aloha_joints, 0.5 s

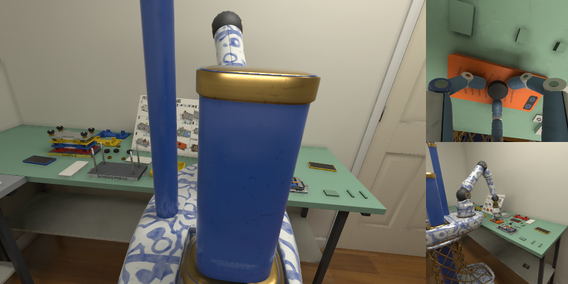R joints -15 39 -15 130 37 14 73, 402 5 12, 0 -1 -100, -27 -96 1, 41, tips 0 -29 132, 25 14 132, -25 14 132. Torso joints 590. Base. Camera -432 30 504, 92 6 -40, 9 -100 5
[-0.256, 0.688, -0.256, 2.261, 0.639, 0.252, 1.278, 0.29, 0.000, -0.029, 0.132, 0.025, 0.014, 0.132, -0.025, 0.014, 0.132, 0.590, 0.000, 0.000, 0.000]

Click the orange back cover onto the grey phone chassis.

[-0.256, 0.686, -0.259, 2.262, 0.637, 0.254, 1.278, 0.22, 0.000, -0.024, 0.133, 0.021, 0.012, 0.132, -0.021, 0.011, 0.133, 0.590, 0.000, 0.000, 0.000]
